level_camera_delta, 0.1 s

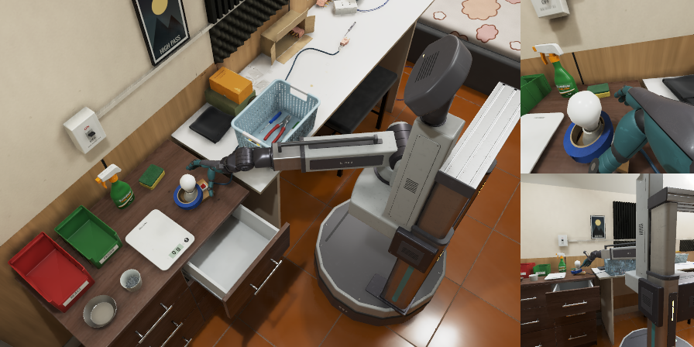R -310 1497 999, -55 70 -46, -63 1 78, 93, tips 15 -32 108, 21 125 104, 4 127 108, -13 127 104, -31 120 82. Camera 2332, -4 82 57, 100 5 0

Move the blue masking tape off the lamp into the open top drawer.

R497504498t500500500i500500500m500500500r500500501l500500500
